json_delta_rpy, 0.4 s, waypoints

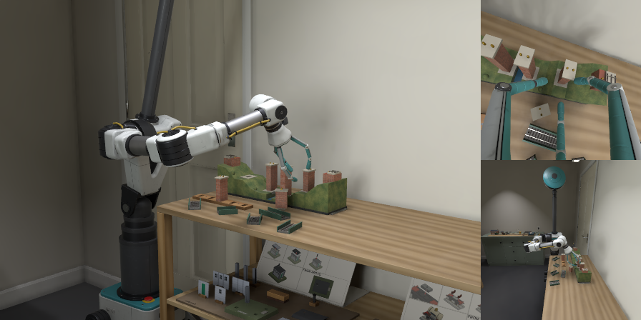R 616 188 934, 13 54 -83, 95 -31 -5, 64, tips 0 -39 200, 33 19 200, -33 19 200. Camera 1769 -1704 1390, -59 79 -18, 80 60 0

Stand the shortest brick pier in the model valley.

{"arm": {"position": {"x": -41.3, "y": -46.5, "z": -6.7}, "rotation": {"roll": -2.5, "pitch": -1.6, "yaw": -28.1}, "thumb": {"thumb_x": 0.0, "thumb_y": 0.3, "thumb_z": 0.7}, "index": {"index_x": 0.3, "index_y": 0.1, "index_z": 0.0}, "middle": {"middle_x": -0.2, "middle_y": 0.0, "middle_z": 0.1}}}
